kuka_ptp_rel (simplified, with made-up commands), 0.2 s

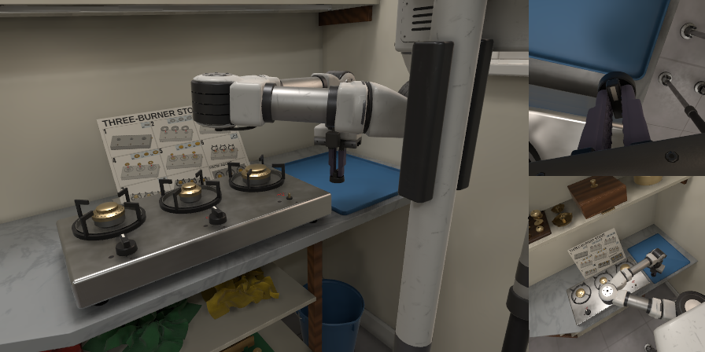R joints -56 94 90 137 87 87 -21, 563 -72 934, 0 0 -100, -86 -51 0, 11. Torso joints 668. Base. Camera -146 518 1269, 83 -44 -35, -48 -87 -6

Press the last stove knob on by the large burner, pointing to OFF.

PTP_REL {A1 -4.11, A2 0.34, A3 -2.00, A4 0.97, A5 -1.51, A6 0.83, A7 -5.03}
GRIP(0.0)
